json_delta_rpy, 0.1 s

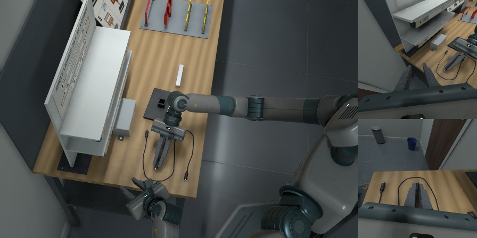R 580 184 855, -20 73 -66, 96 27 0, 12. L 554 373 1025, 74 -18 -64, -23 -97 0, 38. Base. Camera 149 732 2371, 28 -43 -86, -79 -61 5

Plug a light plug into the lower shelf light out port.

{"right": {"position": {"x": 13.7, "y": -14.7, "z": 9.5}, "rotation": {"roll": -0.5, "pitch": 0.0, "yaw": -3.9}, "grip": 0.00}, "left": {"position": {"x": -0.4, "y": -0.3, "z": 0.2}}}
